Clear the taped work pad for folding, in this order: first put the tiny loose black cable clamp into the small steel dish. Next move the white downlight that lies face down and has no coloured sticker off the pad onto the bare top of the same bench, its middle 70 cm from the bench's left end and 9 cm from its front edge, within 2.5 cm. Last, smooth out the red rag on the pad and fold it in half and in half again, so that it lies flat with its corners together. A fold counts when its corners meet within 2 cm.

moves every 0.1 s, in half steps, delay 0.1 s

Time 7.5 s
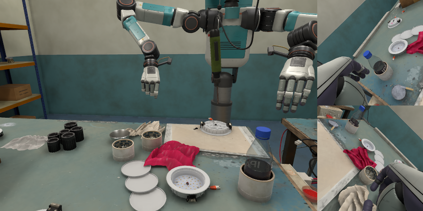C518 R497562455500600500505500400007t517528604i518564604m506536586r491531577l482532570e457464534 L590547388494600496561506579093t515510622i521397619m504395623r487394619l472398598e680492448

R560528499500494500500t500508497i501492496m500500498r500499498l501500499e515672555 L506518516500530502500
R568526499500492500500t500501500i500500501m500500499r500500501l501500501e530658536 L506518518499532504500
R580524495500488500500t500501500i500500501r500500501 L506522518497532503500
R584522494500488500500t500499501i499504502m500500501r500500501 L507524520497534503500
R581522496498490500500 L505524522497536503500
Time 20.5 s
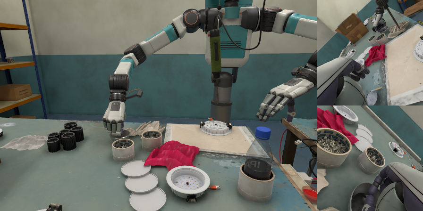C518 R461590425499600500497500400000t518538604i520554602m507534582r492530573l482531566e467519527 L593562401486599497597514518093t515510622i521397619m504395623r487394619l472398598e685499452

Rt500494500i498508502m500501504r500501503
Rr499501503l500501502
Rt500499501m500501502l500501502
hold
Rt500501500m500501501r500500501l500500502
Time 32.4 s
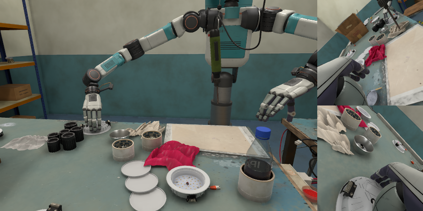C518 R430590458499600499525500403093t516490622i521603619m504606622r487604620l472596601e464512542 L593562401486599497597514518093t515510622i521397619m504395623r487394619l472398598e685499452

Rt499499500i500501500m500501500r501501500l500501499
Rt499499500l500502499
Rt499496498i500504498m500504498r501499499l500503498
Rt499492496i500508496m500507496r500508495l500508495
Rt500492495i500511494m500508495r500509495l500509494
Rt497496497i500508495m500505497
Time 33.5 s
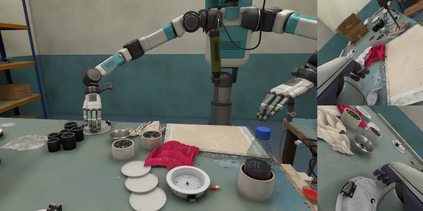C518 R430590458499600499525500403093t515480617i521613613m504615618r487615614l471610592e464512542 L593562401486599497597514518093t515510622i521397619m504395623r487394619l472398598e685499452

hold
R501468504
R502436507502500499500
R501420504
R501424502
R502452500
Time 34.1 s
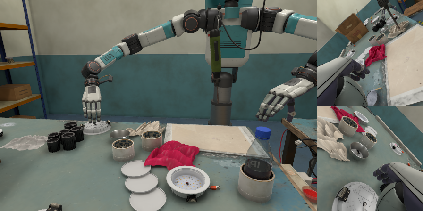C518 R430577459500600500525500403093t515480617i521613613m504615618r487615614l471610592e460500547 L593562401486599497597514518093t515510622i521397619m504395623r487394619l472398598e685499452

hold
hold
hold
R500498500 L502498500
L502496500
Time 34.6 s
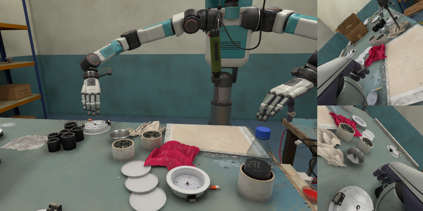C518 R430573459500600500525500403093t515480617i521613613m504615618r487615614l471610592e460499547 L593562401486599497597514518093t515510622i521397619m504395623r487394619l472398598e685499452

R500496500e497500503 Le504506499
Re496508507 Le505512497
Re498518508 Le507516498
Re500524510 Le507516498
Re501530511 Le507518496
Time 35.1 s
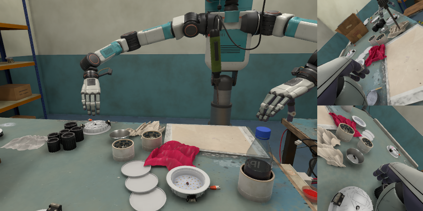C518 R430572459500600500525500403093t515480617i521613613m504615618r487615614l471610592e460500548 L593562401486599497597514518093t515510622i521397619m504395623r487394619l472398598e686502452

Re501534511 Le507520496
Re502534509 Le507520496
R500500500e502532507 Le507518498
Re503528505 L500498500e505516497
Re501522504 Le503514497
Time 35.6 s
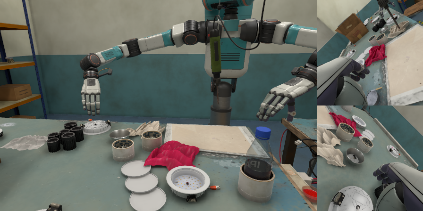C518 R430573459500600500525500403093t515480617i521613613m504615618r487615614l471610592e460510551 L593562401486599497597514518093t515510622i521397619m504395623r487394619l472398598e688507451

L500502502
hold
hold
L500500500
hold
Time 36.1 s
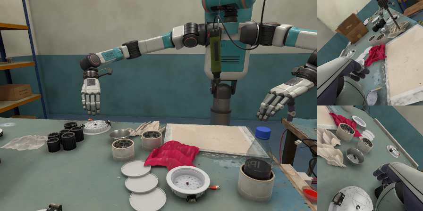C518 R430573459500600500525500403093t515480617i521613613m504615618r487615614l471610592e460512551 L593562401486599497597514518093t515510622i521397619m504395623r487394619l472398598e689509451

hold
hold
Lt517490503i501493497m500497499
Lt545465498i502480490m500488497r499493497l499498499
Lt558436481i504473483m500471488r498480489l496494496
Lt539416461i505472478m500464480r496471480l492488490
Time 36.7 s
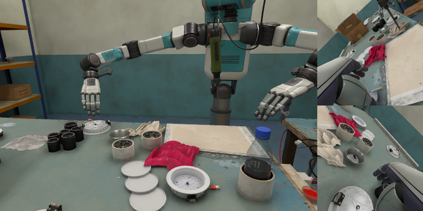C518 R430573459500600500525500403093t515480617i521613613m504615618r487615614l471610592e460512551 L593562401486599497597514518090t547490624i523383613m504387621r487390618l471397598e689509451

Lt502420454i503482483m500470479r496473478l491487488
Lt481446467i502491490r497484485l493488487
Lt480475485i501497496m501493493r499492492
Lt489491495i500499498m501497497
R504500499t500502501i500499501m500497502r500497502l500498501 L498500500t494497499r500499498
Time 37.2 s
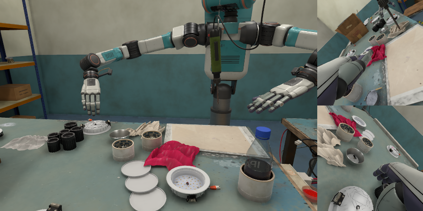C518 R430573459500600500525500403093t515480617i521613613m504615618r487615614l471610592e460512551 L593562401486599497597514518027t560398575i527360593m504351598r483359594l461380582e689509451

R518500484t500505503i500495503m500493504r500493504l500495504 L491504496500498500500r500499499
R535500466t500509505i500492505m500490505r500490505l500492505 L480510491500496498500t498499501
R554496448498502500500t500510504i500490505m500489503r500489503l501492506 L468516486500494498500
R567496436i500490504m500489501r500489502l501492505 L461516482500494498500
R573498432500504500500t500506501i500490504m500489501r500490500l501493504 L453520480501492496500
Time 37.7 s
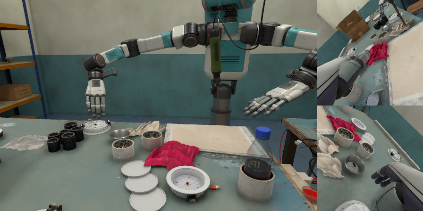C518 R440573450500600500524500403093t515490622i521604619m504603623r487603619l472602598e459510548 L587564398488599497597513522026t556396574i527360592m505350597r483358592l461380581e685510448

R574498428t500504500i500492502m500489500r500490500l500493503 L448522477501490496500
R574496428498502500500t500506500i500495502m500489500r500490500l500493503e490426425 L446524476501490496500
R576496428498504500500t500507500i500497501m500489500r500489500l500498501e494424416 L446524476501490496500
R576498428t500509500i500497501m500489500r500489500l500501500e505430406 L444522476501492496500e438502476
R576498428500502500500t500510500i500494501m500489500r500489500l500501500 L445522474501492496500e435500480
